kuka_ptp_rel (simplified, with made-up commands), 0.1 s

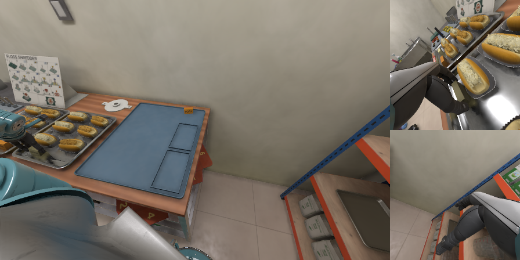R joints 77 57 -31 122 67 -107 45, 482 -299 271, 0 0 -100, 100 0 0, 96, tips 15 -12 123, 21 106 124, 4 106 125. L joints 107 120 -113 71 55 -58 76, 93 839 27, 0 0 -100, 31 -95 0, 58, tips 15 -9 125, 21 -82 125, 4 -82 126. Torso joints 252. Base. Head 32 44. Camera 160 43 491, 61 38 -69, 52 -85 0

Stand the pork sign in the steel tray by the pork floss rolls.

L: PTP_REL {A1 -0.21, A2 0.07, A3 0.46, A4 0.14, A5 0.06, A6 -0.25, A7 -0.16}
L: GRIP(62.9)
